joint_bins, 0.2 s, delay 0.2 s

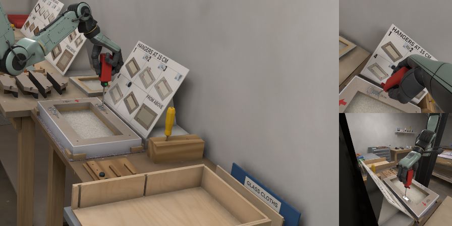R joints -9 20 98 -20 -86 29, 690 43 205, 0 -1 -100, 91 -41 0, 35, tips 17 28 148, 31 81 150, 9 82 150, -14 52 68. Torso joints 830. Camera -582 -1372 783, 72 60 -36, 67 -73 12

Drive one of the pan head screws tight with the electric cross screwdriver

128 128 128 128 128 128 45 128 128 128 128 128 128 128 128 128 128 128 128 128
